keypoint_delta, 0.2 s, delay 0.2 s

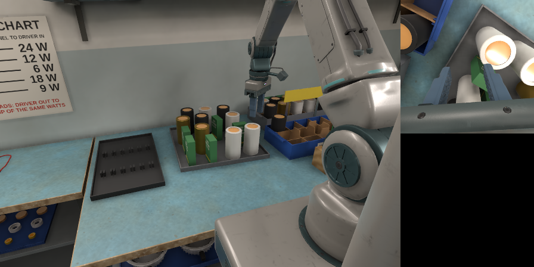R 198 334 824, 1 100 0, -64 0 -77, 44. Base. Camera 486, -1 45 89, 100 3 0

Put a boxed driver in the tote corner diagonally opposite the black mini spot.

R412504462506500485491499514 B500500500
